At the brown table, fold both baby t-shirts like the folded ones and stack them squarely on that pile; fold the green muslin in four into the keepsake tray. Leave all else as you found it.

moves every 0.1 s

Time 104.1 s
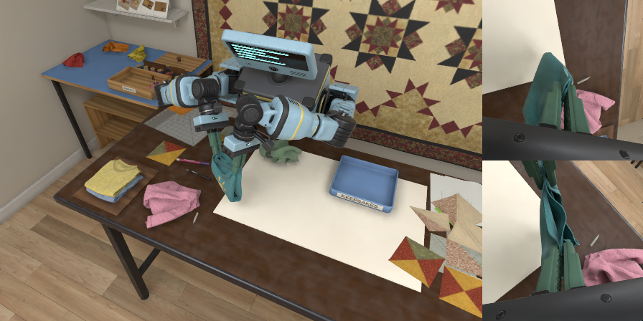C542 R480676448519577439424473441006e424668533 L497676427482597484429476434006e576652452

R484499503498489503500 L492499512498488504500
R484499503498489503500 L493499512498489503500
R485499503498490503500 L492499512498490503500
R486499503499491503500 L492499511498490504500
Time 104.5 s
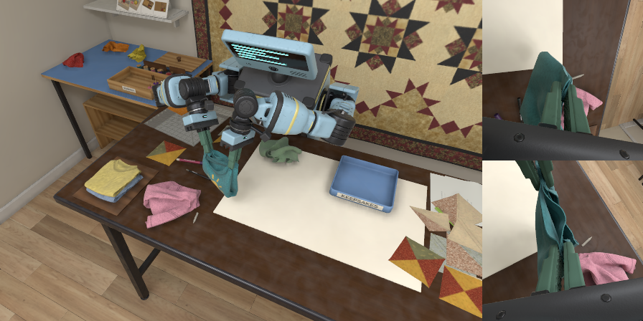C542 R473675449526576440436467431006e421671537 L493676432480595477442470424006e575651452

R487500503499492503500 L493499510498490504500
R488500502498493503500 L494499509498491503500
R489500502498493502500 L494500508498492503500
R490500502499494502500 L495500507498494503500
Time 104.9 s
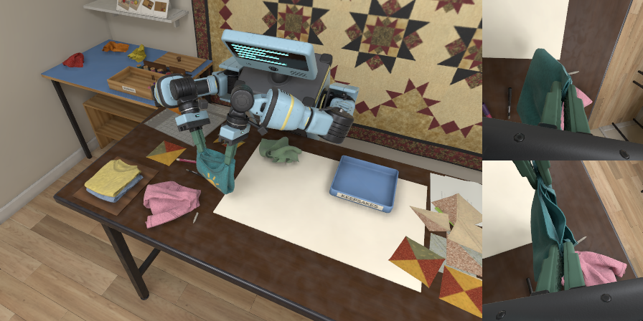C542 R467675450530576442446463425006e419673540 L490675436479593471455464418006e574650453

R494500501499496501500 L497500505499496501500
L499500502500499500500
hold
hold
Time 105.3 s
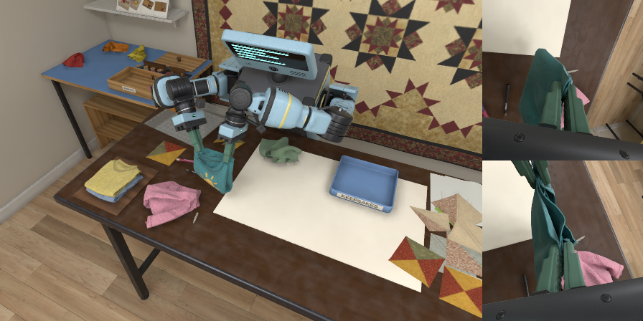C542 R466675450531575442449462423006e418673540 L489675437478593470458463417006e574650454

hold
hold
hold
B500497500
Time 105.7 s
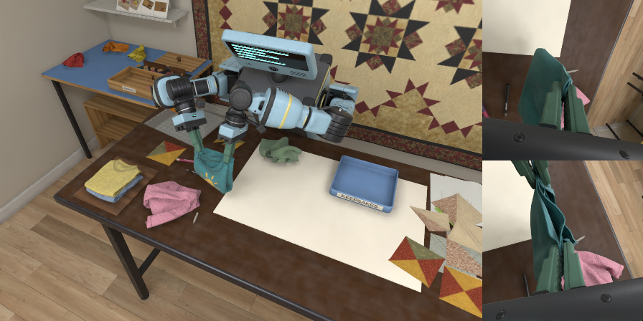C542 R466675450531575442449462423006e418673540 L489676437478593470458463417006e574650454

B499492499
B498487499
B497481499
B497476498
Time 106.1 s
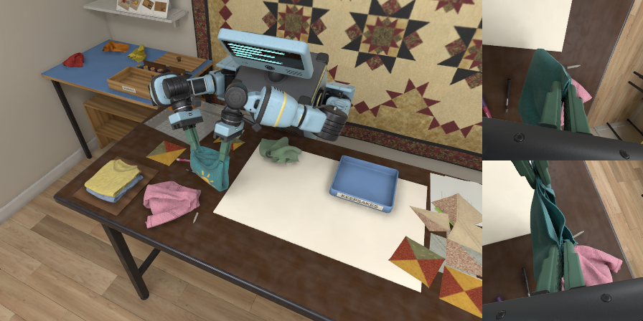C542 R462675454531575442449462423006e414673544 L485676440478593470458463417006e569650457

B496471498
L499500500 B496468498
B496466498
B495466497
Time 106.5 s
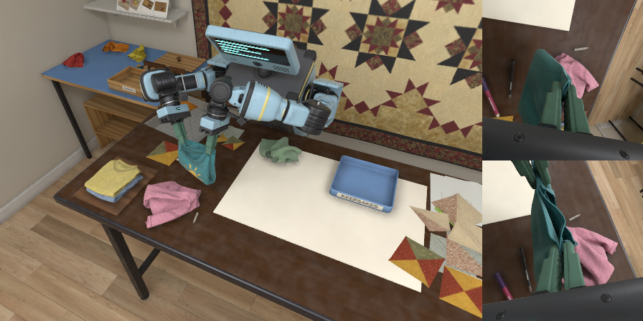C542 R449675462530575442448462424006e402673553 L472675449478593470457463417006e557650464

B495466497
B496466497
B496468498
B496471498
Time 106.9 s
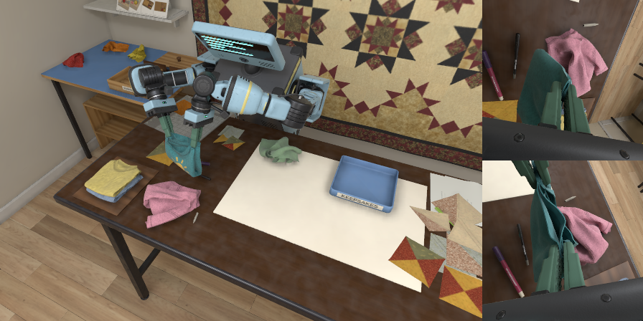C542 R436675472530575442447462424006e389673563 L459676458478593470457463418006e543650473

B497475498
B497480498
B498484499
B499490500
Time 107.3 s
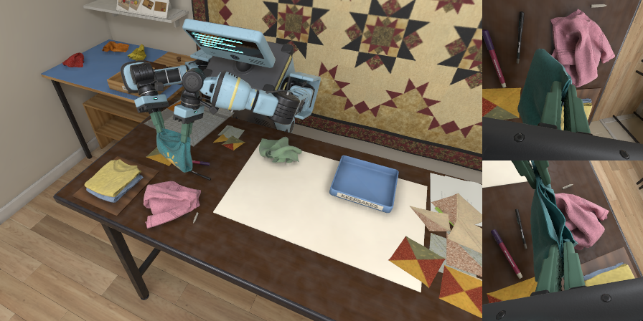C542 R427675478530575441447462424006e381673569 L450675464478593470456463418006e535650478

hold
B500499500
hold
B499498499
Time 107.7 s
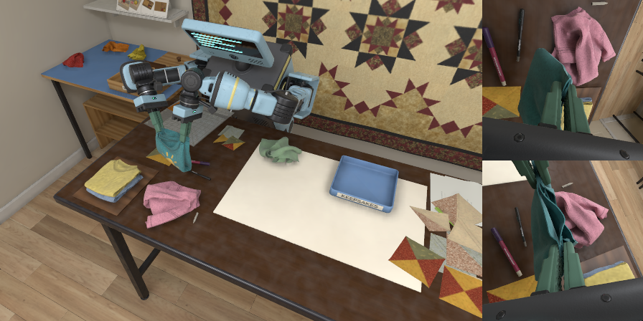C542 R427675478530575441447462424006e381673569 L450676464478593470456463418006e534650479

B499496499
B499495500
B500495500
R500500499 B500495500
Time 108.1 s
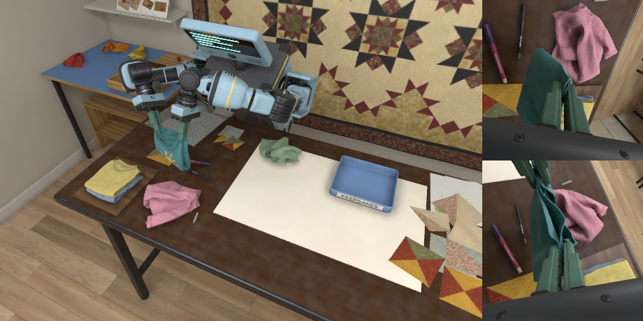C542 R425675480530575441447462424006e379673571 L448675466478593470456463418006e533650480

B499494499
B499493499
B499492499
B499491500
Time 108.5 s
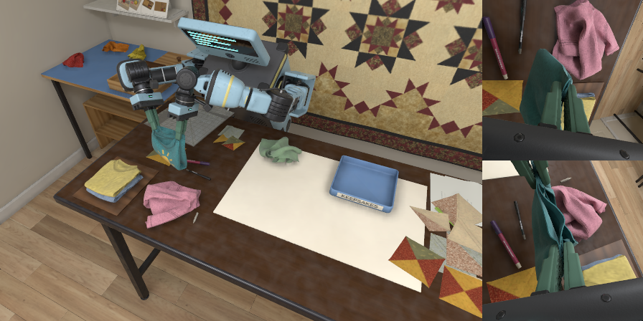C542 R422675481529575441447462424006e377673573 L445675468478593470456463418006e530650482

B499491500
B499491499
B498491499
B498490499
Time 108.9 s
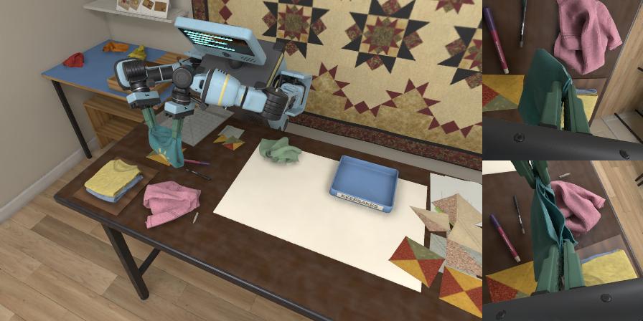C542 R419675484529575441447462425006e373673575 L442676470478593470456463418006e526650484

B499489499
B499489499
B499490500
B499490500
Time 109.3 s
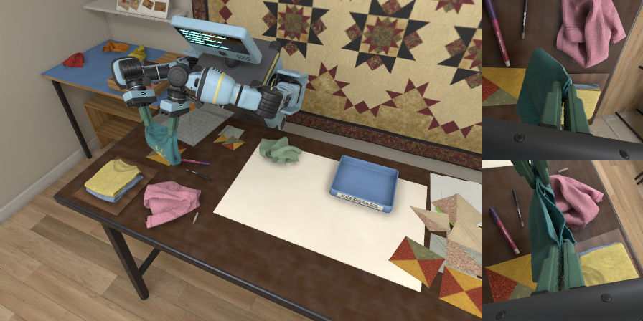C542 R414675487529575441446462425006e369673578 L437676473478593470456463418006e522650487

B498490499
B498490499
B499490499
B499490499
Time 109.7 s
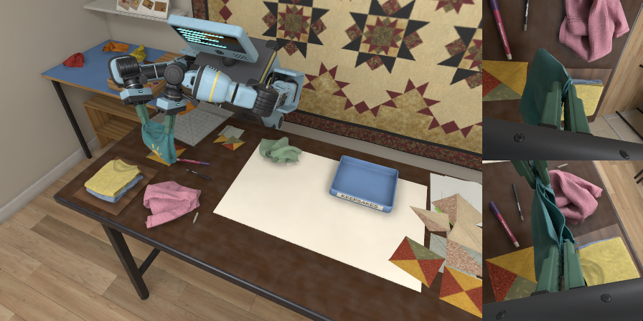C542 R411675490529575441446462425006e366673582 L433675476477593470455463418006e518650490

B499490499
B499491500
B499492500
B499492499
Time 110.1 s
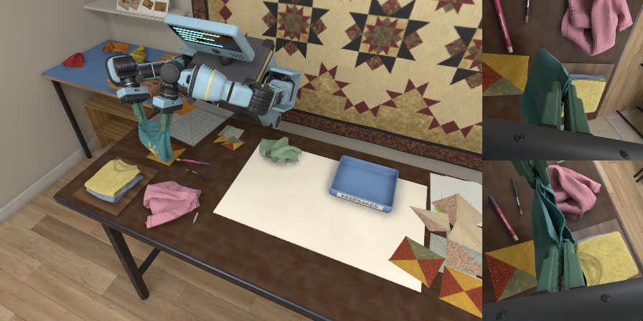C542 R407675492529575441446462425006e362673584 L430675479477593470455463418006e515650492

B499493499
B499494500
B499495500
B499495500
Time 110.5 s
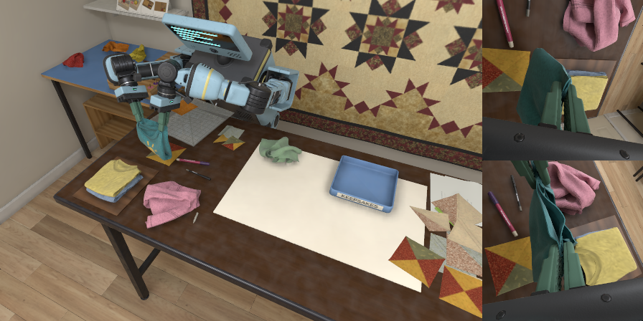C542 R405675494529575441446462425006e360673586 L428676480477593470455463419006e512650494

B500496499
B500497499
B500498500
hold
